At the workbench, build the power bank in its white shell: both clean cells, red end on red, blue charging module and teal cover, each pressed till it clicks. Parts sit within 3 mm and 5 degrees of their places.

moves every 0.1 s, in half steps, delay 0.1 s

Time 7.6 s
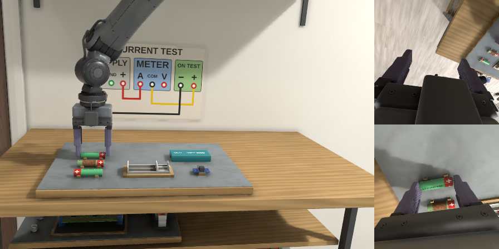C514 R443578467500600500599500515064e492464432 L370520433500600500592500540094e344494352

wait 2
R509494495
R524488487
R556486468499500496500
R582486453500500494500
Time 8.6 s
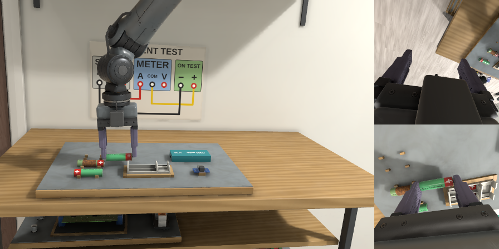C514 R464575455505600502599494515064e509455424 L370520433500600500592500540094e344494352

R521506486
R513508486
hold
hold
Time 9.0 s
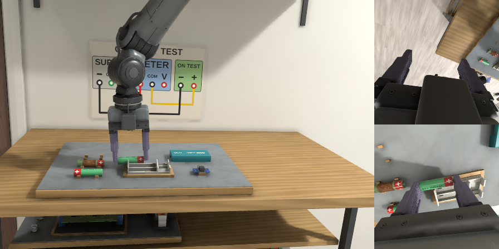C514 R470575454506600504599494514064e512453423 L370519434500600500592500540094e344494352

hold
R504504491
R501500498495498497500
R501498502
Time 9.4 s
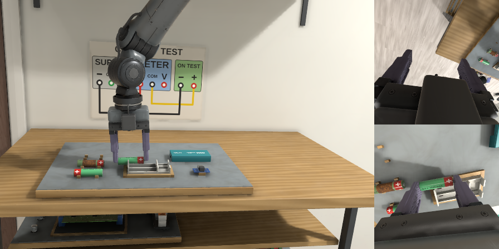C514 R470575454506600503599493514064e512454423 L370519434500600500592500540094e344494352

R498494507
R496488507
R497482505
R501476502
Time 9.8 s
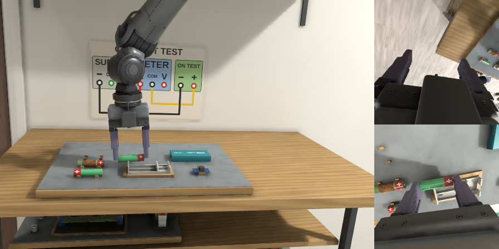C514 R470573454507600502599493515064e511453424 L370520433500600500592500540094e344494352

R506474498
R512480492
R522490488500502500500
R526498482
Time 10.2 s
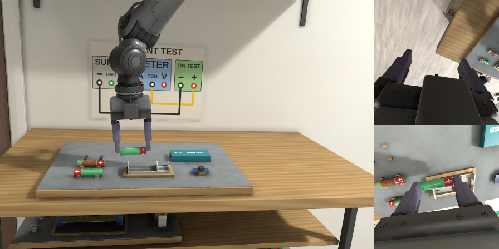C514 R471569454507600502599493515064e514450423 L370520433500600500592500540094e344494352

R528504482
R523506485
R512506492
R505506496
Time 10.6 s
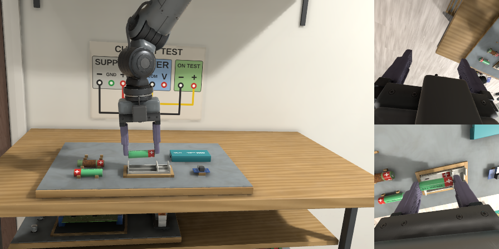C514 R477570450507600502599493514064e517447421 L370520433500600500592500540094e344494352

R502504499
hold
hold
R502502499
R502506499
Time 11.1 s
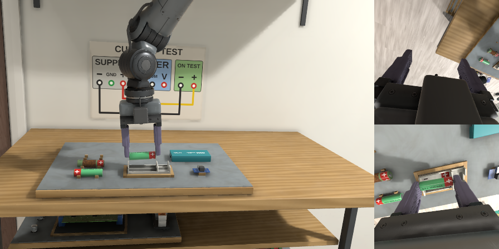C514 R477570450507600502599493514064e517447421 L370520433500600500592500540094e344494352

R501508498
R499508498
R498506501
R496504501
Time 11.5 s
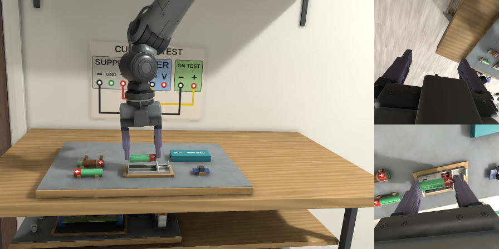C514 R478572450507600502599493514064e517448421 L370520433500600500592500540094e344494352

R498506501499500504500
R500512500498500509500
R504512499498500509500
R502510499500500508500
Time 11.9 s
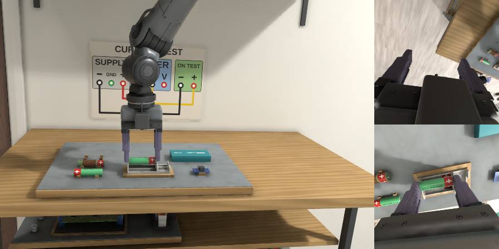C514 R477574450503600501599497514064e517449420 L370520433500600500592500540094e344494352

R502506499
hold
hold
R500500500500498500510
R500500500500500500506
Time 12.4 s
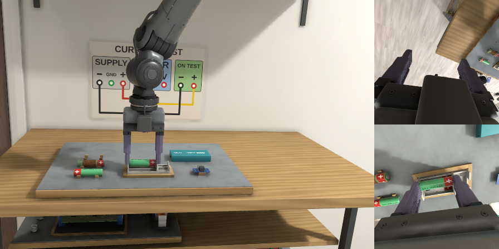C514 R478575450500600501599499514064e517449420 L370520433500600500592500540094e344494352

hold
hold
hold
hold
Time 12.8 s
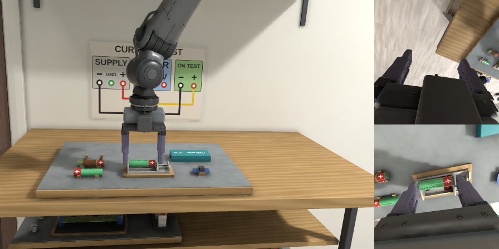C514 R478575450500600501599499514070e517449420 L370520433500600500592500540094e344494352

R498496501
R498490501
R500488500
R502490499498500501500
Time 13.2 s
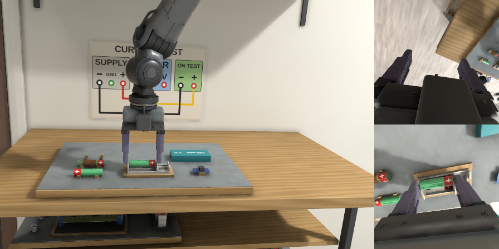C514 R477574450500600501599500514070e517448420 L370520433500600500592500540094e344494352

hold
hold
hold
R500500500500500500466
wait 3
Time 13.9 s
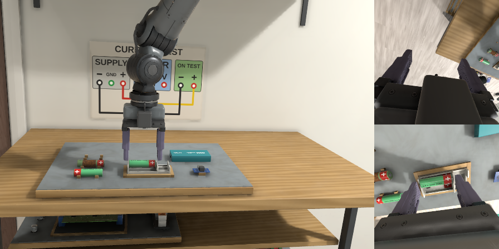C514 R477573450500600500599500514070e518447420 L370520433500600500592500540094e344494352

hold
hold
hold
hold
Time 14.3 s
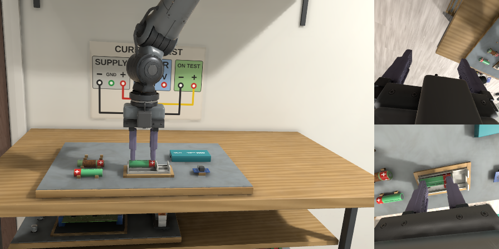C514 R477573450500600500599500514036e518447420 L370520433500600500592500540094e344494352

R500504500
R500510500
R500514500e493506506
R500516500
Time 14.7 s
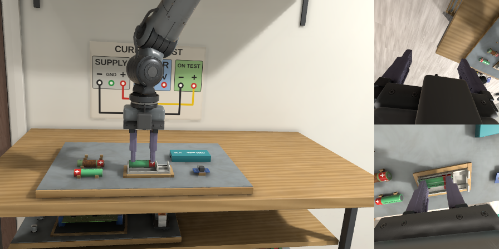C514 R477574450500600500599500514036e518448420 L370520433500600500592500540094e344494352

R500520500
R499524496
R500524494
R500526494
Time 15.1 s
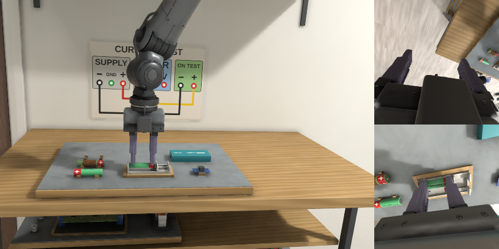C514 R477576450500600500599500514036e516449421 L371520434500600500592500540094e344494352

R500528494
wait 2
R500516494
R498500492500500500540
R484482488500500500540
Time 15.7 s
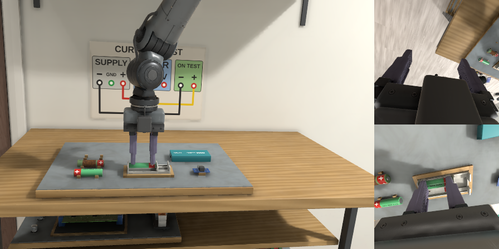C514 R477576450500600500599500514036e516449421 L371520433500600500592500540094e344495352

R464464483500500500540
R435470476502500499540
R411486464500500500540
R399500457500498500540
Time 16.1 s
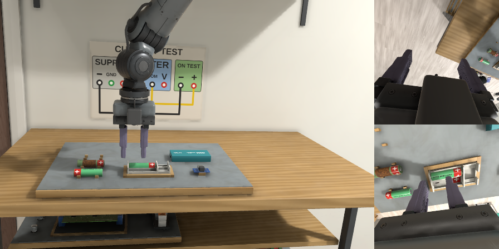C514 R470570447500600500599500514043e517448421 L371519433500600500592500540094e344495352

R402504460500498500529
R428506470
R454506482
R479506491
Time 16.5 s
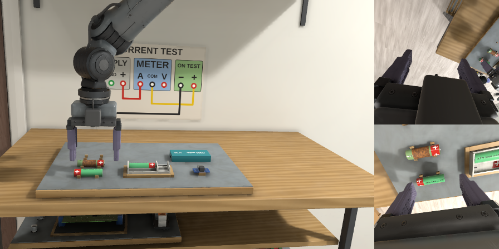C514 R450571438500600500599500515086e510457423 L370519433500600500592500540094e344495352

R495506497
hold
hold
R500500500
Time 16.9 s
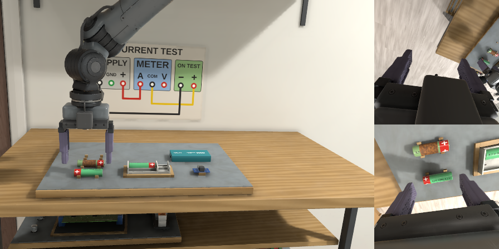C514 R447572437500600500599500515086e508459423 L370520433500600500592500540094e344495352

hold
R500502500
R500510500
R501518502
R502522501500502500500
R502520499
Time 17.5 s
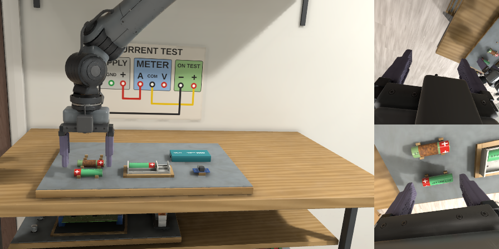C514 R447574437500600500599500515086e507460423 L370520433500600500592500540094e344495352

R502516499
R500512500
hold
hold
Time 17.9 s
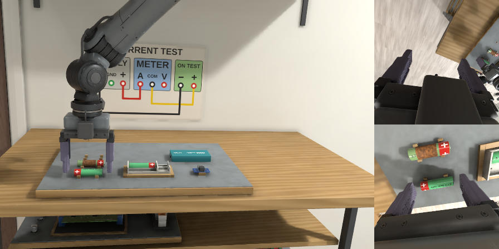C514 R447578437500600500599500514086e506461422 L370520433500600500592500540094e344495352

R500500500500500500467
hold
hold
hold
hold
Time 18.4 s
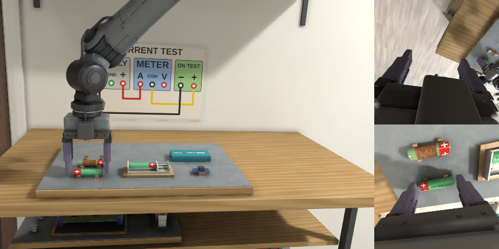C514 R447578437500600500599500514068e506462422 L370520433500600500592500540094e344495352

hold
hold
hold
R499488498500500500490
R499472498500502500500
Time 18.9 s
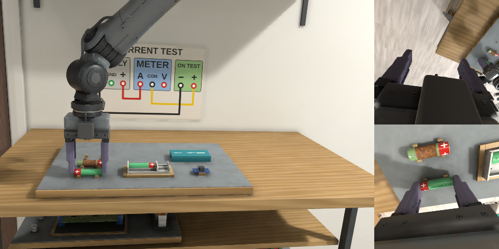C514 R448578437500600500599500514063e506461422 L370520433500600500592500540094e344495352

R505460503500516500500
R512458505500532500500
R520470505499556498500
R526488505499580498500
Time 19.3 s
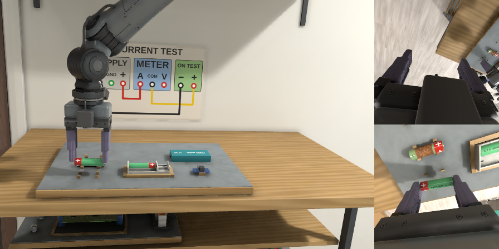C514 R449570438500600500600500502063e509457422 L370520433500600500592500540094e344495352

R531498506501592498500
R533500508501594498500
R533500508501594498500e514490490
R533500508503594497500e512488492
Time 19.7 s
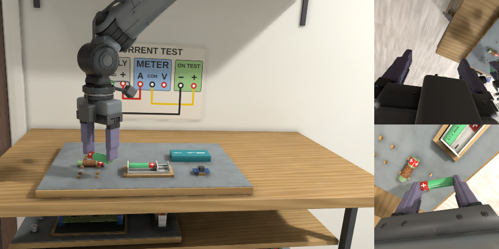C514 R455568439502600500580499440063e513456419 L370520433500600500592500540094e344495352

R531500508503596497500
R533500508504596499500
R533500508504596499500
R533500508504594499500
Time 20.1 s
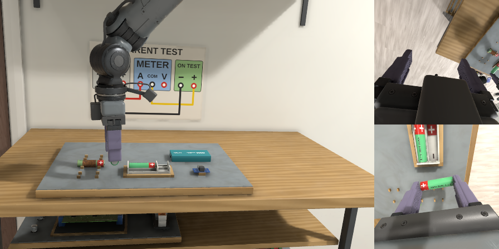C514 R462568441504600501521500402063e516454417 L370520433500600500592500540094e344494352

R531500508504594499500
R533498508504596499500
R533498508506596498500
R531500506506596498500
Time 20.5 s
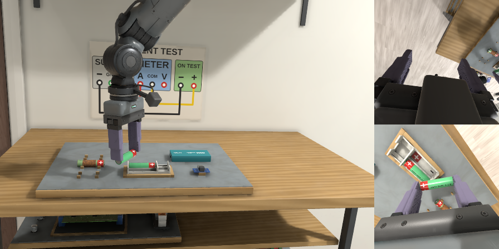C514 R469568442505600500450503413063e519452414 L370520433500600500592500540094e344494352

R531504506506592498500
R529504507506586498500
R522506504504566499500
R515506502502542499500
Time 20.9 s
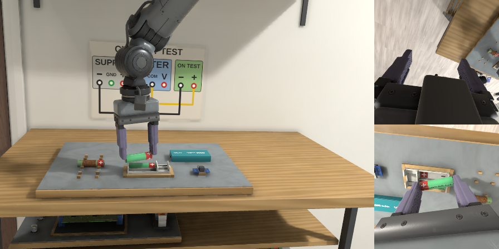C514 R476569444507600501406507466063e521452411 L370520433500600500592500540094e344494352

R507506502502522499500
R502504501
hold
hold
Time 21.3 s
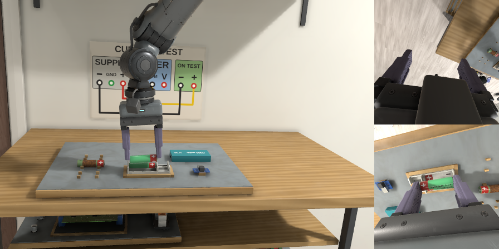C514 R478570444507600501401507486063e521452410 L370520433500600500592500540094e344494352

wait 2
R498504501
R498508501
R500508500
R500506500
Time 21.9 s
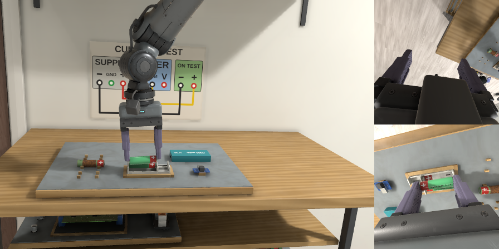C514 R478571444507600501401507486063e521453410 L370520433500600500592500540094e344494352

R498504499
R496504499
R498508501499500504500
R500512500498500509500
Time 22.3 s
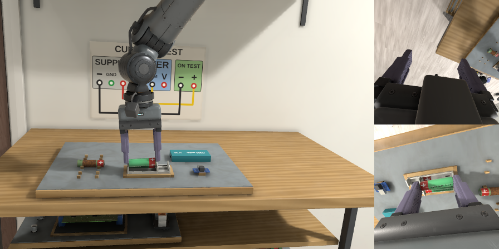C514 R478572444507600501401507485063e520454410 L370520433500600500592500540094e344494352

R502514501498500509500
R502512501500500508500
hold
R502502499
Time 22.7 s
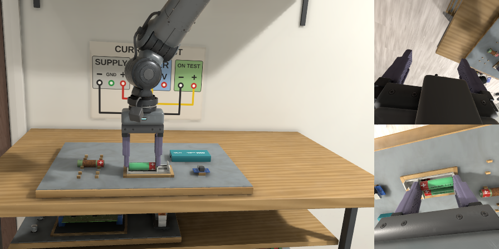C514 R478575444501600500401501485063e520454409 L370520433500600500592500540094e344494352

hold
R500500500
R500500500500500500510
R500500500500500500507
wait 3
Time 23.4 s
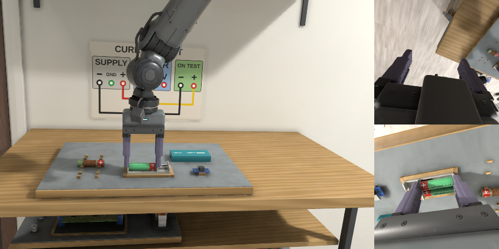C514 R478575444500600500401500486070e521454409 L370520433500600500592500540094e344494352

hold
hold
R500494500
R500488500
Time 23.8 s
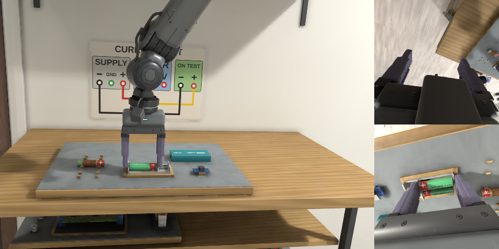C514 R478575444500600500401500486070e521454409 L370520433500600500592500540094e344494352

R502488501
R502492501
hold
hold
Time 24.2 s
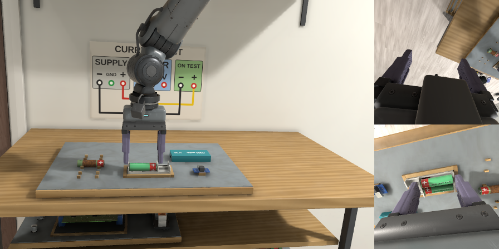C514 R478573444500600500401500486070e521452409 L370520433500600500592500540094e344494352

R498500501500500500466
hold
R500500500
hold
hold
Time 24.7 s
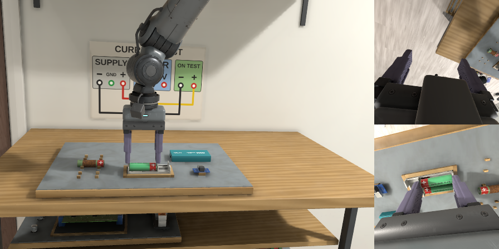C514 R478573444500600500401500486053e521452409 L370520433500600500592500540094e344494352

hold
R500502500
R500506500
R500512500
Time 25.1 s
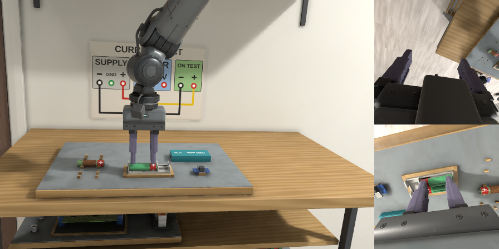C514 R478573444500600500401500485036e521452409 L370520433500600500592500540094e344494352

R500516500
R500518500
R499524498
R501524496
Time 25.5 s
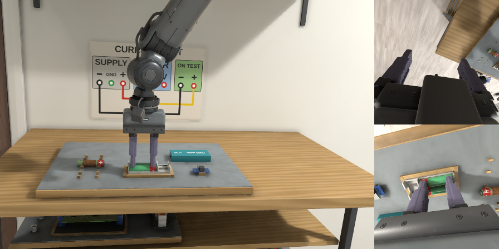C514 R478575445500600500401500486036e520454409 L370520433500600500592500540094e344494352

R500524494
R500528494
hold
R500528494500500500500
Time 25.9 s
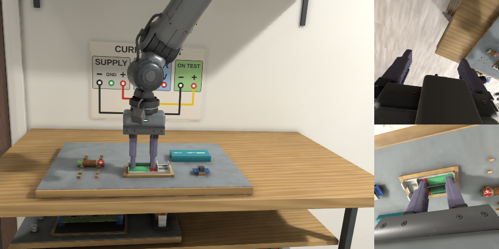C514 R478576445500600500401500485035e520455409 L371520434500600500592500540094e344494352

hold
hold
R500516494
R502502493500498500492
R511482495500488500500
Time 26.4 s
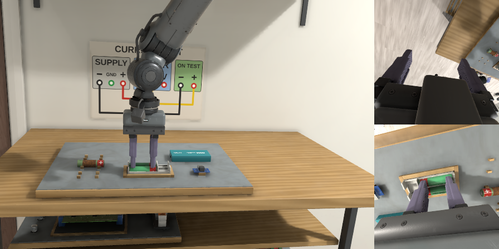C514 R478576445500600500401500485035e520455409 L370520433500600500592500540094e344494352

R523466500500472500500
R544468509500446500500
R560484508500424500500
R570496506500414500500
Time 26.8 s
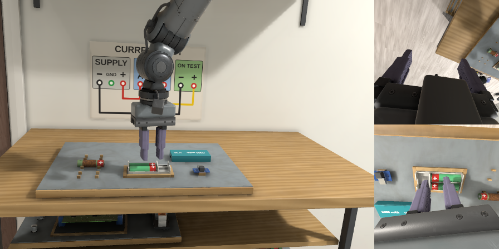C514 R485570445500600500410500456027e523448410 L370519433500600500592500540094e344494352

R572500507500410500500
R574500511500408500500
R573500509500408500500
R571502508500410500500
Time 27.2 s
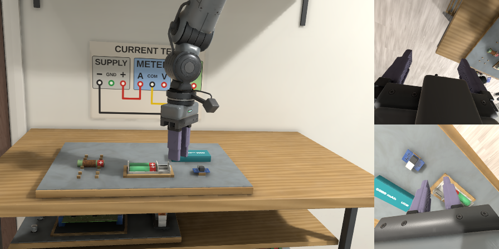C514 R501570447500600500458500409027e526440411 L370519433500600500592500540094e344494352

R565504509500416500500
R548506508500438500500
R530506502500462500500
R515504500500482500500
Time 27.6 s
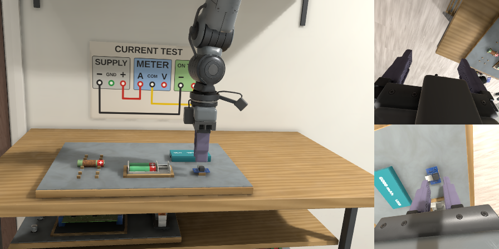C514 R513571449500600500511500401027e527438412 L370520433500600500592500540094e344494352

R504504501500494500500
hold
hold
hold
hold
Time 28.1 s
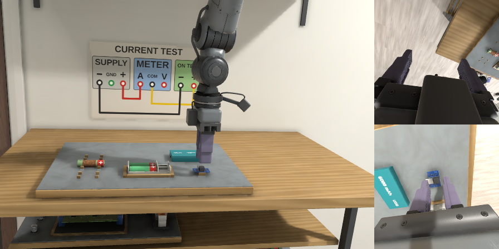C514 R514572449500600500516500401027e527438412 L370520433500600500592500540094e344494352

hold
R498500499
hold
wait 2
R500508500
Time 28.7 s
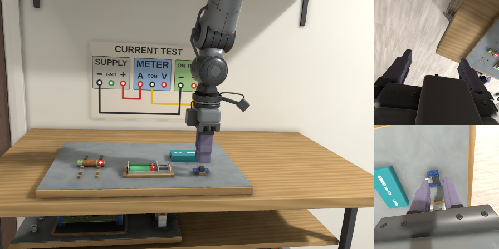C514 R514572449500600500516500401027e527438412 L370520433500600500592500540094e344494352

R500516500500502500500
R496520499
R498520501502502499500
R501516502
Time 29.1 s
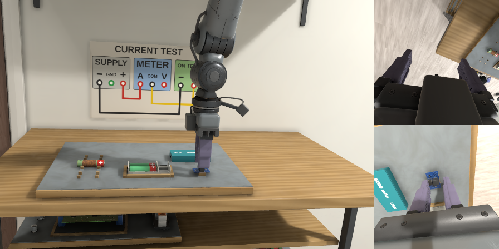C514 R514575449500600500515500401027e526441411 L370520433500600500592500540094e344494352

R500510500
R500504500
hold
R500500500500500500472
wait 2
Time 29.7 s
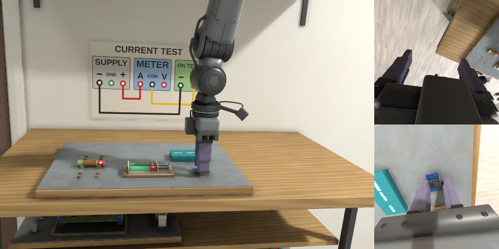C514 R514577449500600500514500401027e525443411 L370520433500600500592500540094e344494352

hold
hold
hold
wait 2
R498488501500502500500
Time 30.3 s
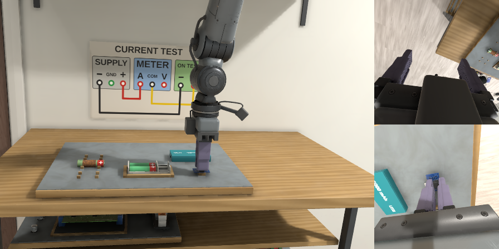C514 R514577449500600500514500401011e525443411 L370520433500600500592500540094e344494352

R494476500499510498500
R484468500501534496500
R466468499502560493500
R456480499504580493500
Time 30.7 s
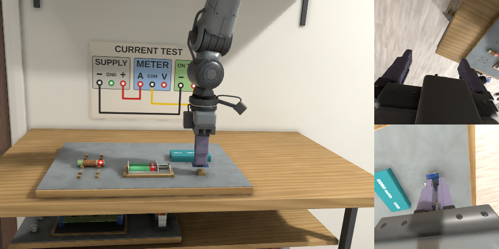C514 R512572449502600501502501400011e526439411 L370520433500600500592500540094e344494352

R448492500506592492500e491516506
R444500499508598490500
R444500501509600489500
R446502498512598491500
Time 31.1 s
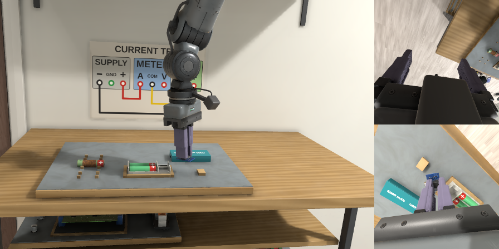C514 R501569449509600502440507420011e525441412 L370520433500600500592500540094e344494352

R450504499514594492500
R460508498512574492500
R473510499509548495500
R488508501506524498500
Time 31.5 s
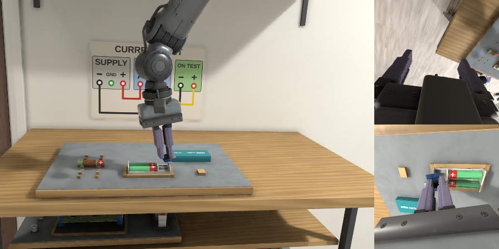C514 R491570448517598502405517475011e521451411 L370520433500600500592500540094e344494352

R498506501
hold
hold
hold
